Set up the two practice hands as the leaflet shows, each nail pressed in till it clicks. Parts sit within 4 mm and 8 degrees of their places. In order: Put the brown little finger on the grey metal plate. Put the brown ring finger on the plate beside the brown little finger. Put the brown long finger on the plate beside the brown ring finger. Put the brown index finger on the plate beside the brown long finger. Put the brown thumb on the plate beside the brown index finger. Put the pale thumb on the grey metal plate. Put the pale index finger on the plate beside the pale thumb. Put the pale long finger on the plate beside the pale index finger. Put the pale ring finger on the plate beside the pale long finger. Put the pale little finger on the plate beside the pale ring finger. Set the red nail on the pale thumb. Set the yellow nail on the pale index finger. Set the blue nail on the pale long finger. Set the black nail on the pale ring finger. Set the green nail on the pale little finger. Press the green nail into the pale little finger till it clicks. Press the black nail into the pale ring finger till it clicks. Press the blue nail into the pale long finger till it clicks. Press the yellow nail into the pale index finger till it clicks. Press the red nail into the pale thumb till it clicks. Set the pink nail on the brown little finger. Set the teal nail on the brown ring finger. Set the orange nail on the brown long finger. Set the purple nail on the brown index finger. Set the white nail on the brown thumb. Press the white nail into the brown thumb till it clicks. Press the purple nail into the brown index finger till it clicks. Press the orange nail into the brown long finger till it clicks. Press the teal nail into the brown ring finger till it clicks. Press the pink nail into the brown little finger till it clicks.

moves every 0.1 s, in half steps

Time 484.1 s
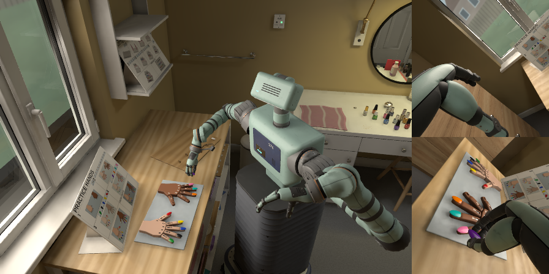C535 R474768550499600497446497416010t513529605i518552605m503552605e525725634 L543668400458591498591542504080t513510603i518411604m503410605e632692396

R485510393
R487510397500500500500e437570415
R487508409e452560418
R490508424
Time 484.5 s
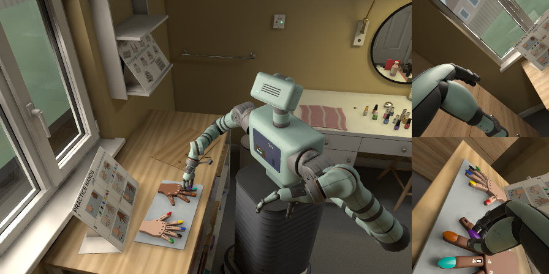C535 R471770528499600498445498416010t513529605i518552605m503552605e511740616 L543669400458591498591542504080t513510603i518411604m503410605e632692396

R494506447
R496504465
R499500483
hold
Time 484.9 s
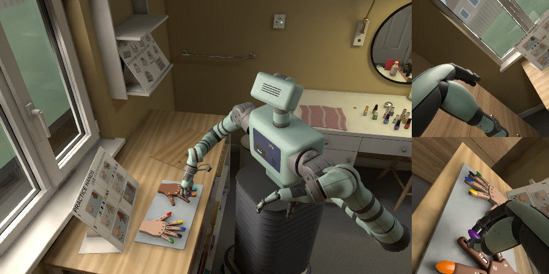C535 R470772519499600498445497416010t513529605i518552605m503552605e507744607 L543669400458591498591542504080t513510603i518411604m503410605e632692396

hold
hold
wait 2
R502498504
hold
